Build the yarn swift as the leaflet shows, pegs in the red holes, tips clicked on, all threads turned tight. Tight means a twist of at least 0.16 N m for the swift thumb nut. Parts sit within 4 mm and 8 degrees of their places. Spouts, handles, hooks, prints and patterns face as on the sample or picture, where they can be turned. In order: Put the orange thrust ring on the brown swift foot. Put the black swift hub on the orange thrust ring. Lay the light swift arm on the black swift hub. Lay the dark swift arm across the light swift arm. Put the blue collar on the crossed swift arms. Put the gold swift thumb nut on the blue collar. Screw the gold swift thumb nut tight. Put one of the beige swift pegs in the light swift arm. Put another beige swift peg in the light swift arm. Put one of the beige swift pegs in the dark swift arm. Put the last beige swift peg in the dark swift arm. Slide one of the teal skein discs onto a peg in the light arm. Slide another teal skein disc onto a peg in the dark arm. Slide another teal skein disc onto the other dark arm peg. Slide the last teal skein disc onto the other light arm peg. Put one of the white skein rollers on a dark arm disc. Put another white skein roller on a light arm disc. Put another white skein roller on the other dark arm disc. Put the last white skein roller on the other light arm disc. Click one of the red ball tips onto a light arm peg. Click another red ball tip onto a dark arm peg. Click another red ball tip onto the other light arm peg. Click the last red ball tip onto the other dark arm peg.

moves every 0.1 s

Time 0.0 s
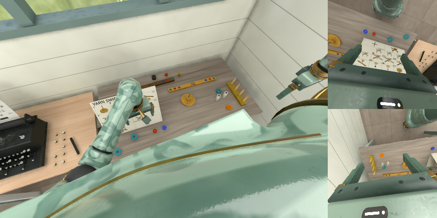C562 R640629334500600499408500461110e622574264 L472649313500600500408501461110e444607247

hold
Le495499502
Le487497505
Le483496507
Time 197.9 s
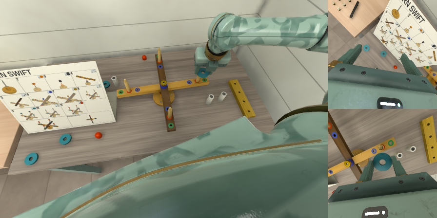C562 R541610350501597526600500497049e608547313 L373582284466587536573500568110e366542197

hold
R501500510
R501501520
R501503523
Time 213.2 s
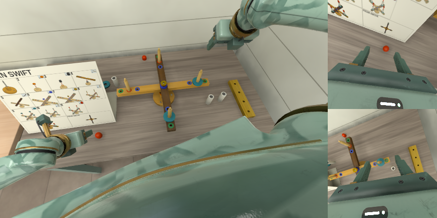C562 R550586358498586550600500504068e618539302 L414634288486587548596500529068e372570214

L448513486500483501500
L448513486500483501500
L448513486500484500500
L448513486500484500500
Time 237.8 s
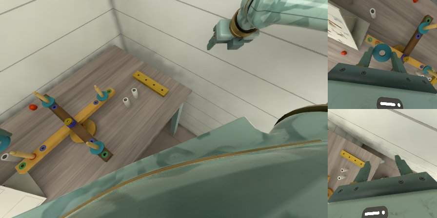C562 R550586358498586550600500504068e618539302 L380603271476597509537500593050e366548199

L510524481500494500500
L508518485500496500500
L504509491500498500500
hold
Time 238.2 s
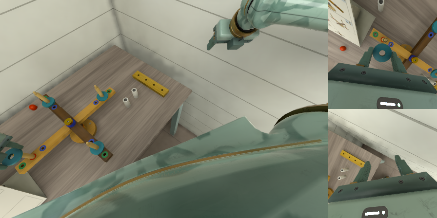C562 R550586358498586550600500504068e618539302 L383611265475597508531500595050e367548195

L501500500
hold
L499500501
L491500504
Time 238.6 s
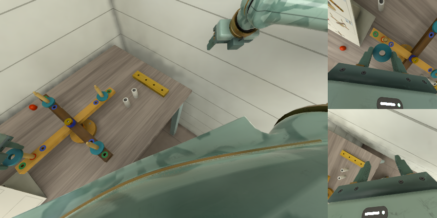C562 R550586358498586550600500504068e618539302 L383611265475597508531500595050e367548195

L483501508
L481503509
L483504508
L490506504
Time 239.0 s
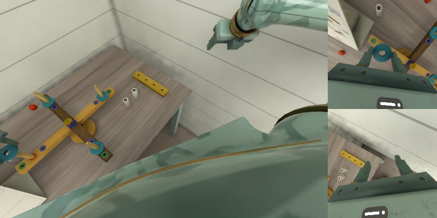C562 R550586358498586550600500504068e619539302 L376612269475597508531500595050e367548196

L497508501
L500509500
L500509500
L500510500
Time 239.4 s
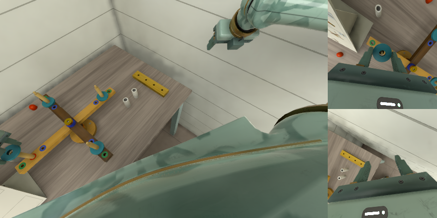C562 R550586358498586550600500504068e618539302 L375616269475597508531500595050e367550197

L500512499
L501517499
L501523499
L501528500
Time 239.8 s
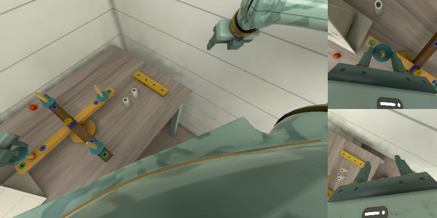C562 R550586358498586550600500504068e618539302 L375624269475597508531500595050e367553198

L500529500
L500525499
L501518499
L500509499
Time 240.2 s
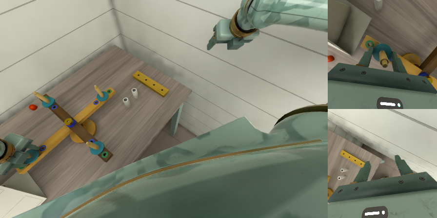C562 R550586358498586550600500504068e618539302 L375634269475597508531500595050e368558199

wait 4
L501499500
hold
hold
hold
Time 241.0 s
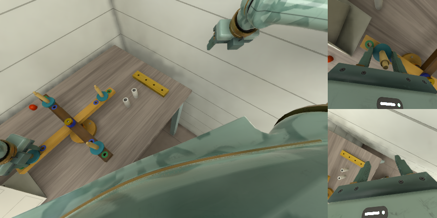C562 R550586358498586550600500504068e618539302 L375635269475597508531500595050e368558199

L500500500500500500518
hold
hold
hold
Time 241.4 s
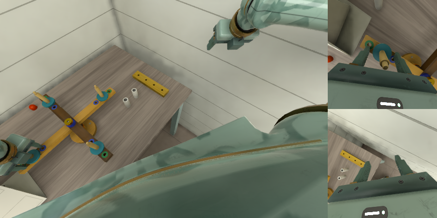C562 R550586358498586550600500504068e618539302 L375635269475597508531500595068e368558199

L500492500
L500480500
L500466500
L500454499
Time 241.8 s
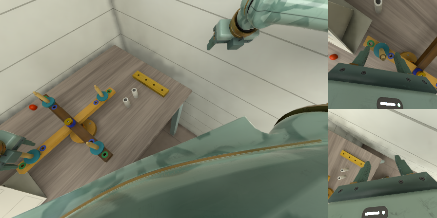C562 R550586358498586550600500504068e618539302 L375625269475597508531500595068e367554198

L498454499500496500500
L494463500500491501500
L488477500500486502478
L482493501500483503500
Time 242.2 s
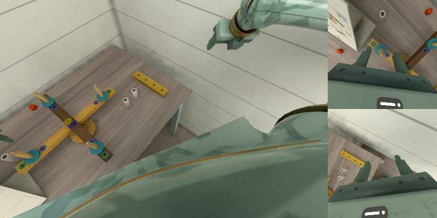C562 R550586358498586550600500504068e618539302 L371611269472596505516500599047e367549197

L479504501500482503500
L479508500500481503500
L479510500500481503500
L480511500500481504500
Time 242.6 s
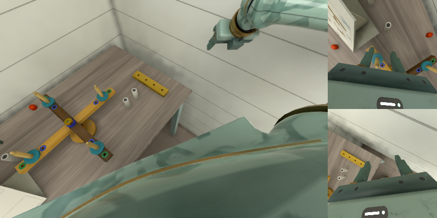C562 R550586358498586550600500504068e618539302 L362615269468595496488500599046e366552201

L481511500500481504500
L481511500500482503500
L481512500499482503500
L482513499499481503500
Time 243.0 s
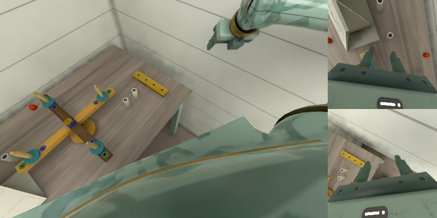C562 R550586358498586550600500504068e618539302 L354620269466593485460500592046e367556205

L482513499499481503500
L483513500498481503500
L483513500498481503500
L483513500498482503500
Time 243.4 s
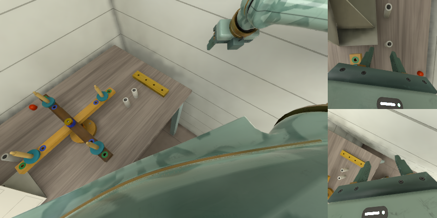C562 R550586358498586550600500504068e618539302 L346626269469591473436501577046e368560212

L483513499498482503500
L484514499498481503500
L485514499498481503500
L486514500498482502500
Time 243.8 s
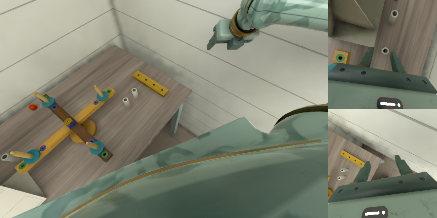C562 R550586358498586550600500504068e618539302 L340632269475589462417500556046e370564221

L487516500498482502500
L489517500497482502500
L493517500498485502500
L497516500499490501500
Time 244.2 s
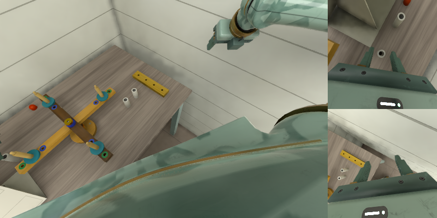C562 R550586357498586550600500504068e618539302 L335640269483587453406500534046e375569232

L499512499499494501500
L499506499
hold
hold
hold
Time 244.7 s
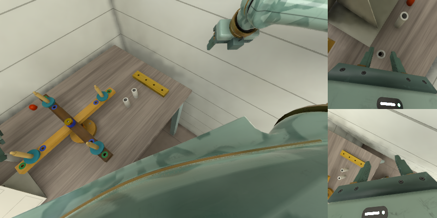C562 R550586358498586550600500504068e618539302 L335642269485586452405500530046e376570235

L501507502
L502515503
L501521502
L500523501
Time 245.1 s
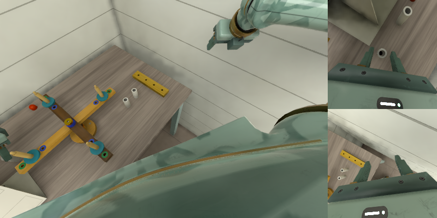C562 R550586358498586550600500504068e618539302 L335648270485586452405500530046e379573239

L500520500
L500515500
L500508500
hold
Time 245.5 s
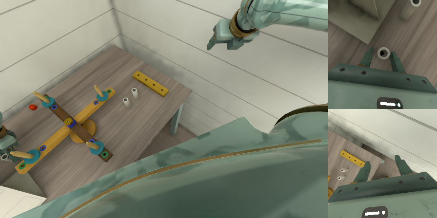C562 R550586358498586550600500504068e618539302 L336655270485586452405500530046e383575244

hold
L500500499500500500460
L500500499500500500460
L500500500500500500460
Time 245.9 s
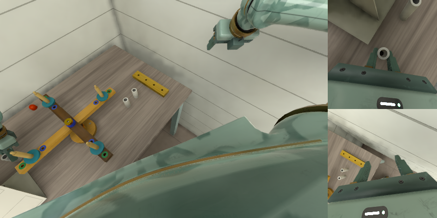C562 R550586358498586550600500504068e618539302 L335655270485586452405500531026e383575244

L500499500500500500490
L500499500500500500490
L500500500500500500490
hold
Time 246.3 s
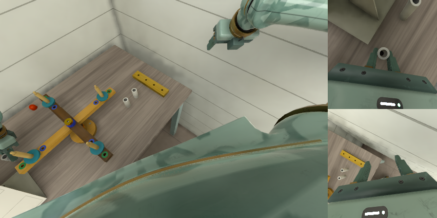C562 R550586358498586550600500504068e618539302 L335655270485586452405500531026e384575245

hold
hold
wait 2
L503491501501503500500
L507482504501507500500
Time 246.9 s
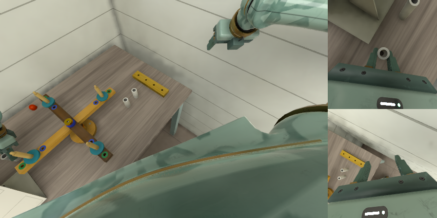C562 R550586357498587550600500504068e618539302 L336653270483587453406499534026e382575242

L514477506500512500500e482490472
L521477509499516499500
L526478511499519499500
L527479513500519500500
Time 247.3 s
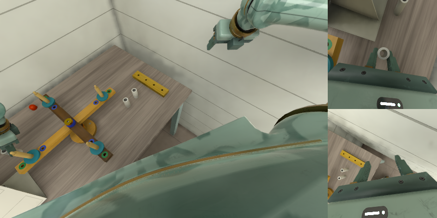C562 R550586358498586550600500504068e618539302 L345643275472587459417499556026e376571231

L527479513500519500500
L527479514499519499500
L526479516499519499500
L525479518500519500500
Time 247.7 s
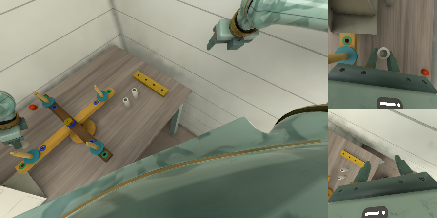C562 R550586358498586550600500504068e618539302 L356635280463587467433500575026e373569229

L523479520500519500500
L522479522500519500500
L519479524500519500500
L517478527500520500500
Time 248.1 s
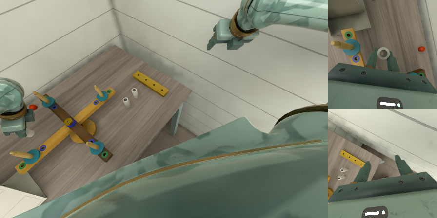C562 R550586358498586550600500504068e618539302 L366625291454587481461500592026e373567231

L515478529500520500500
L512479530500519500500
L510480531500519500500
L508480532500519500500
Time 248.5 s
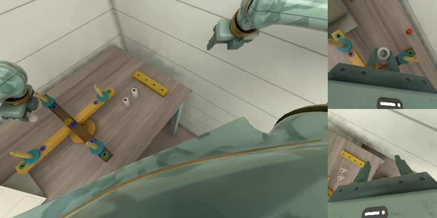C562 R550586358498586550600500504068e618539302 L371616304450587495489500599026e375566238

L507480533500519500500
L506479533500519500500
L506480532501519500500
L506481530501518500500
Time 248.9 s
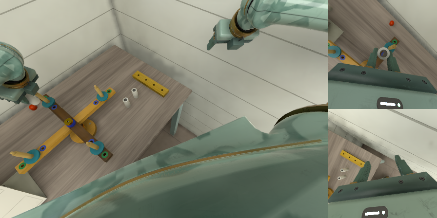C562 R550586358498586550600500504068e618539302 L374608319451587509517500599026e377564244

L505485525500515500500
L504488519500511500500
L503493510501506500500
hold
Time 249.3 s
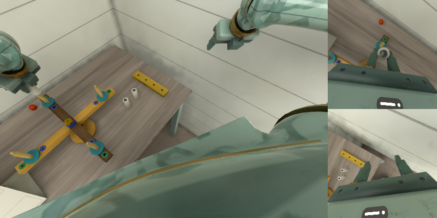C562 R550586358498586550600500504068e618539302 L375604325453587516531500595026e379563248

hold
hold
hold
L500500500
L495500502
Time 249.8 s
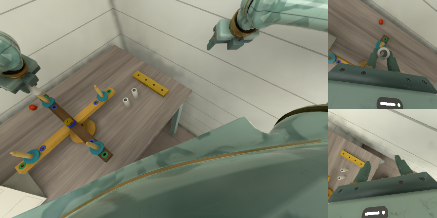C562 R550586358498586550600500504068e618539302 L375604326453587516530500595026e379563248

L486501505499500501500
L481503506
L481505506
L486506505
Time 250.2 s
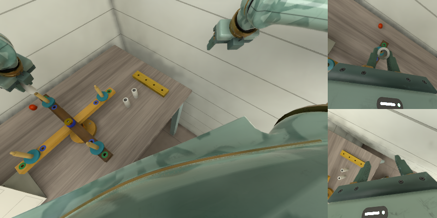C562 R550586358498586550600500504068e618539302 L367606328452587514530501595026e380563249

L494507502
L499509500
L501509499
L501509499
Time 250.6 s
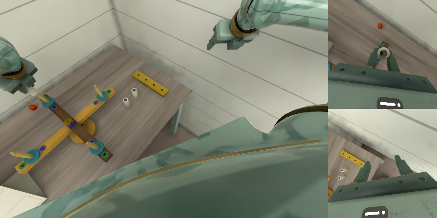C562 R550586358498586550600500504068e618539302 L367609329452586515530501595026e380564249

L500509500
L500512500
L501517499
L500522499
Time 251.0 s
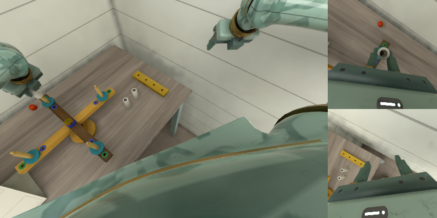C562 R550586358498586550600500504068e618539302 L367616329452586515530501595026e381566249

L500527499
L500526499
L500521499
L500512499
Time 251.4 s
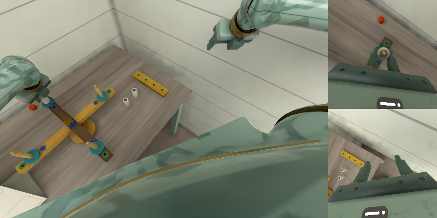C562 R550586358498586550600500504068e618539302 L367626328452586515530501595026e383570249

L501505499
hold
hold
L500499499499500500518
hold
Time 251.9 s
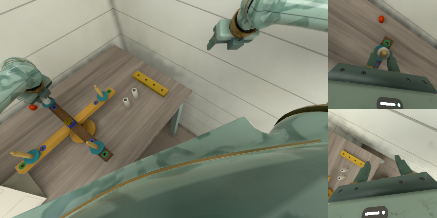C562 R550586358498586550600500504068e618539302 L367627328452586514530501595031e383571249

hold
L500500500
L500493500
L500481500
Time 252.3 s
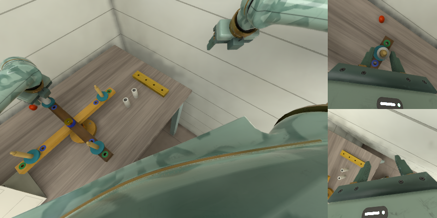C562 R550586358498586550600500504068e618539302 L367626328452587514530501595044e383571249

L502469499500501500500
L505460499500502500500
L516462496500505500503
L534475491500509500500
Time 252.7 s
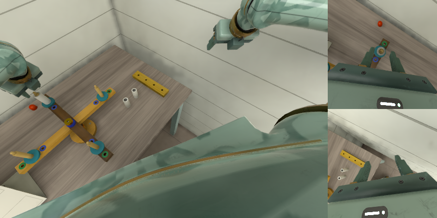C562 R550586358498586550600500504068e618539302 L370611328452586516534501594046e380566248

L547488487500512500500
L550497486500512500500
L552501488500512500500
L554503491499512499500
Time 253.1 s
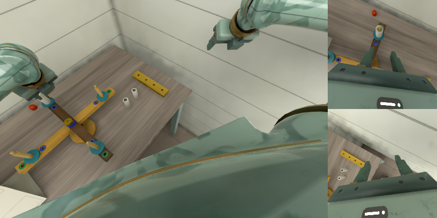C562 R550586358498586550600500504068e618539302 L390608322456586525550501586047e379567245

L555504495499512499500
L554503500500512499500
L554503506500512499500
L553503512499512500500
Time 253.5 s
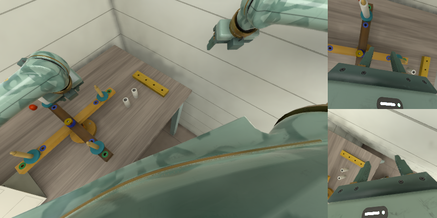C562 R550586358498586550600500504068e618539302 L413609322461586532565500576047e385570252

L551504518500512500500
L549504522500513500500
L546509524500513499500
L543518524500512499500
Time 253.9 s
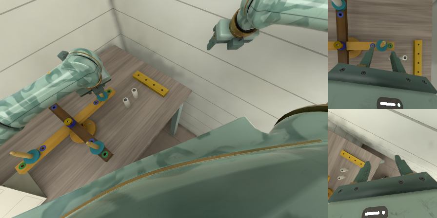C562 R550586358498586550600500504068e618539302 L435612331468587538578501563047e397573263

L536528521500512499500
L528538516500512500500
L520545511501513500500
L513548506501512499500
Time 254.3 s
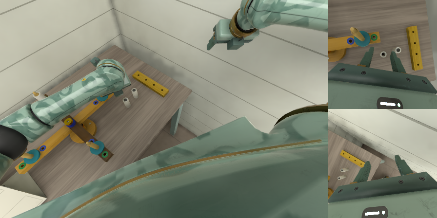C562 R550586358498586550600500504068e618539302 L448627338475587543588501548047e407579266

L507544503501510499500
L502535501501508499500
L500523500
L499511499500502500500
